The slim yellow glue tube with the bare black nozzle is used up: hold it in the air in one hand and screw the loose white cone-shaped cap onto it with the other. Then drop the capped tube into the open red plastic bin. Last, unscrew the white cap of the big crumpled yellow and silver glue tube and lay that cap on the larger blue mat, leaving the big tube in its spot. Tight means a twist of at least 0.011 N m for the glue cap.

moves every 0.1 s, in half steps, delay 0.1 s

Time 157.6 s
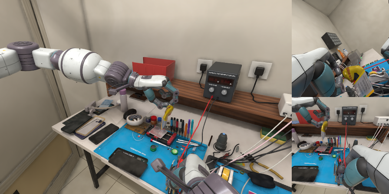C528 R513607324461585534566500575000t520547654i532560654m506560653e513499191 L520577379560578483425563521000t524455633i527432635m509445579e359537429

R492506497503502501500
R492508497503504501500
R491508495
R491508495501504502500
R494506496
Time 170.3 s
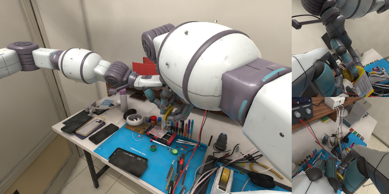C528 R516577367470594519587535465013t521532653i530568654m506564654e540529258 L520577380560578483425563521000t524455633i527432635m509445579e359537429

hold
Rt501507499i499494498m500498500
hold
Rt501508499i500494498
Rt501509499i500493498
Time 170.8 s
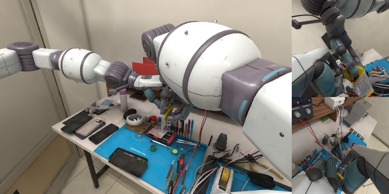C528 R516577367470594519587535465012t521532653i529567655m506562654e540529258 L520577380560578483425563521000t524455633i527432635m509445579e359537429

hold
Rt501509498
Rm500498499
Lm500499500
Rt501509498i500492497 Lt501495498i501504498
Rt501510498 Lt500501500i500501500m500501500
Li500499500m500501500
Rt501511498 Lt500501500
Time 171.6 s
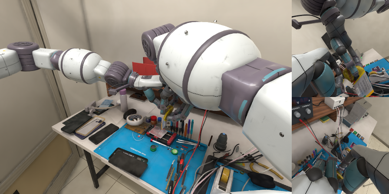C528 R516577367470594519587535465011t521533653i530567655m505562654e540529258 L520577380560578483425563521000t523455633i527431635m509444579e359537429

Rt501512497i499491496m501497498 Lt500501500i500498500
Lt500502500i500498500
Lt500506500i499494500m500500501
Ri500491497 Li499493500m500501507
Lm500502509
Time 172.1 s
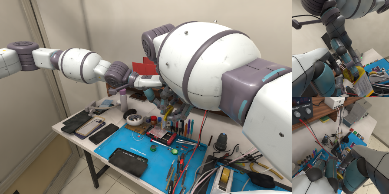C528 R516577367470594518587535465011t521533653i529567654m506562654e540529258 L520577380560578483425563521002t523459633i527428635m509445579e359537429

Lt501500500m500501509
Lm500499507
hold
R500500500503498501500 Lm500499503
R502502499506494499500
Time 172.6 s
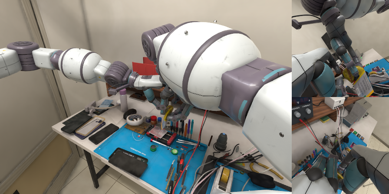C528 R516577367470594518587535465011t521533653i530567655m506562654e540529258 L520577380560578483425563521007t524461633i526423635m509446591e359537429

R508506498513486499500
R514510498521476497500
R518514496530466497500e496518420
R521518497534460497500
R522518499538458496500
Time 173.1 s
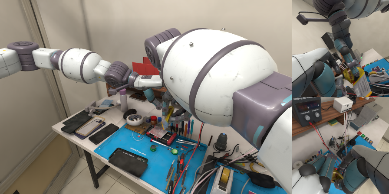C528 R518579367468591526592537484011t521533653i530567655m506562654e540532247 L520577380560578482425563521007t524461633i526423635m509446593e359537429

R521520502538458496500
R520516506539458498500
R520516510539458498500
R520514510540458497500
R519514513540458497500
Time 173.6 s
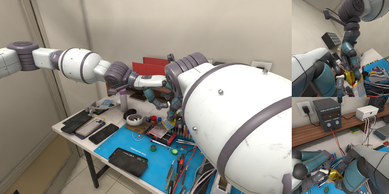C528 R523583369458582539590531530011t521533653i530567655m506562654e537539225 L520577380560578483425563521007t524461633i526423635m509446593e359537429

R517512514539458498500
R516512519539458498500
R514510520539460498500
R513508518536462497500
R512506516530468497500
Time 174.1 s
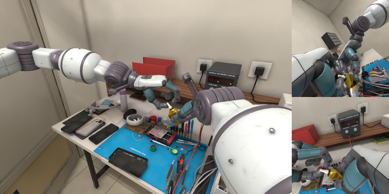C528 R526586374445570545572512569011t521533653i530567655m506563654e534543215 L520577379560578483425563521007t524461633i526423635m509446593e359537429

R509502514522478499500
R507502510515486500500e503502505
hold
Rt503511498i499492497
hold
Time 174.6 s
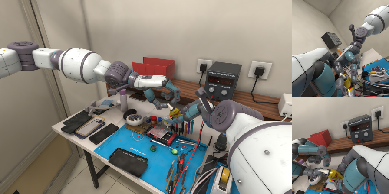C528 R528586376438564545558498581011t521533653i530567655m506563654e534544217 L520577380560578483425563521007t524461633i526423635m509446593e359537429

hold
hold
hold
L501500502
hold
hold
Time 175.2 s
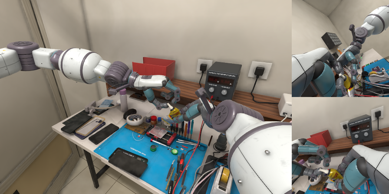C528 R528586376438564546558498581011t522533653i529567655m506562654e534544217 L520577380560578483425563521007t524461633i526423635m509446593e359537429

hold
L499502498
L500504496
L498506492501500497500
L499508489500500496500
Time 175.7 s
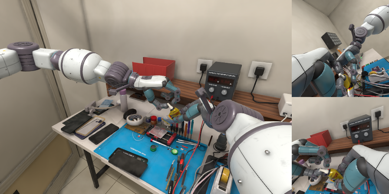C528 R528586376438564546558498581011t522533653i529567655m506562654e534544217 L520577379560578483425563521007t524461633i526423635m509446593e359537429

L498508492
L499504494499498498500
hold
hold
hold
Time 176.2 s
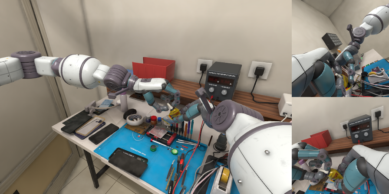C528 R528586376438564546558498581011t522533653i529567655m506562654e534544217 L520578377562577483426564521007t524461633i526423636m509446593e359547429

hold
Lt500497500i501504500
Lt500495500i501505500
Li501505500
Lt500496500i500505500
Lt500497500i500505500
Rt501512497i500493497 Lt500501500i500501500
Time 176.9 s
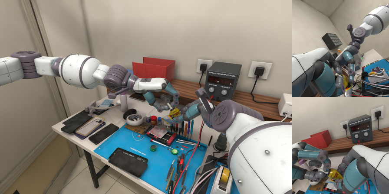C528 R528586376438564546558498581011t522533653i529567655m506562654e534544217 L520578378562576483426564521000t524456634i527429636m509446593e359547429

Lt500498498i500503498m500500499
Lt501495496i501505496m500501496
Lt501493496i502507496
Lm500500496
Lt501492497i502508496m500500496
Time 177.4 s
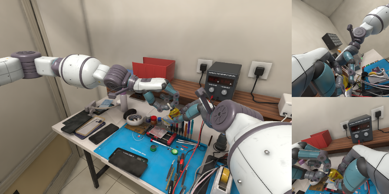C528 R528586376438564545558498581011t522534653i529567654m506562654e534544217 L520578378562576483426564521000t525456632i528429635m509447589e359547429

Li501508496m500500496
Lm500500496
Lm500500496
hold
L499502498498498501500m500500496
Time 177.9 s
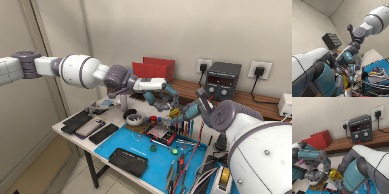C528 R528586376438564546558498581011t521534653i529567654m506562654e534544217 L520578378562576483426565521000t525456633i528429636m509446583e359547429

L501502497494492501500
L499502498488486503500
L500502500482478504500m500498499
L500502500477470506500
L499504498475468507500
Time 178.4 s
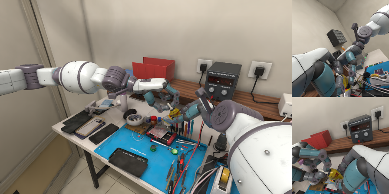C528 R528586376438564545558498581011t521534653i529567654m506563654e534544217 L520578377562576482423564505000t524456633i528429636m509445579e358561427

L500502500474468505500
L500502500474466505500
L499502498472460506500
L500502496467456509500
L498502496463452511500
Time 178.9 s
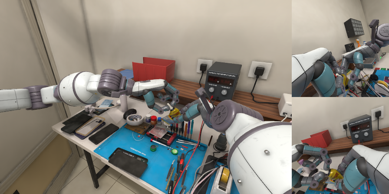C528 R528586376438564545558498581011t521534653i530567654m506563654e534544217 L519578378563576482424555466000t525456633i528429636m509444579e361586419

L499502498461448511500
L500502496461446511500
L500502496459448512500e558496478
L500500496466454511500e546454505
L499500498474464510500e534440517
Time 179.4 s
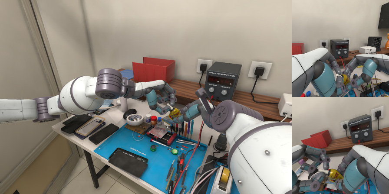C528 R528586376438564545558498581011t521533653i529567654m506563654e534544217 L519579378563575482445527421000t525456633i528429635m509444579e373597409

L498502496484478508500e523456511
L499500498493490503500
hold
hold
hold
R500498500t503509498i500495499 L501500497
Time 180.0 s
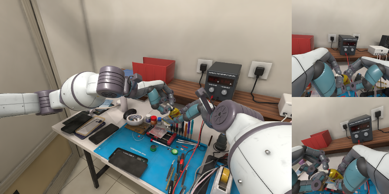C528 R528586376438564546558498581011t521533653i529567654m506563654e534544217 L519579377563576483455518412000t525456633i528429635m509444579e377589412

R499498498t503508499i500496499m500497499
Rt503507499i500497499m500498499
Rt502506499m500499499
hold
Rt501506499m500499500
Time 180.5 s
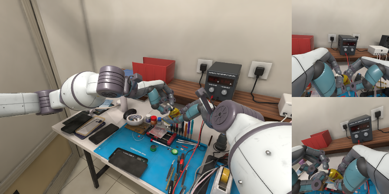C528 R528586376438564546558498581012t521533653i530567655m506563654e534544216 L519579377563576483455518412000t525456633i528429635m509444579e378589412

Rt501505499 L500502500498498501500e503492503
L500500500488486503500e513470509
L500500500477472506500e527444512
L501498497461454511500e545416512
L501500497449440515500e559394508
L499498498444430517500e564386501
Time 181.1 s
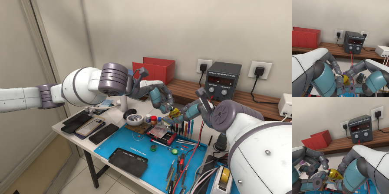C528 R528586376438564545558498581012t521532653i530567655m506563654e534544216 L519579377563576482471501404000t525456633i528429635m509444579e382579414

Ri500497499 L499498498444428517500e563388493
L499496498443428520500e555390490
L501496497443430520500e549394486
L502494499442430518500e538396487
L500496500442430518500e531410486
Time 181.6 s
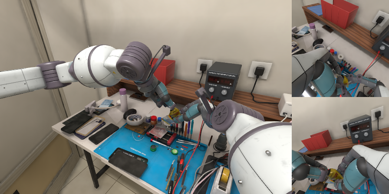C528 R528586376438564546558498581012t522532653i530568655m506563654e534544216 L519579377563575483533454417000t525456633i528429635m509444579e396552413

L500494500442430518500e527456483
L502494499441430516500
L502498499440430517500
L503498501440430517500
L503498501441430516500
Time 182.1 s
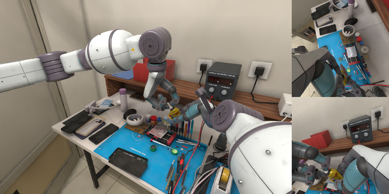C528 R528586376438564546558498581012t522533653i530568655m506563654e534544216 L519578376563576484574435483000t525456633i528430635m509444579e402546409

L502496499443430515500
L502498499442430513500
L503498501442430513500
L502500504441432514500
L502500504442432513500
